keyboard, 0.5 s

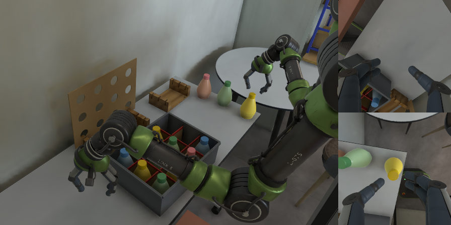R 452 735 1162, 0 100 0, 93 0 -37, 43, tips 0 -31 146, 12 30 146, -12 30 146. L -152 712 546, 0 100 0, -100 0 -2, 60, tips 0 39 146, 12 -38 147, -12 -38 146. Base. Camera 898, 5 62 79, 100 -8 0

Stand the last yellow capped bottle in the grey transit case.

R> a1 f38 s1 x12 thumb 0 8 0 index 0 -8 0 middle 0 -8 0
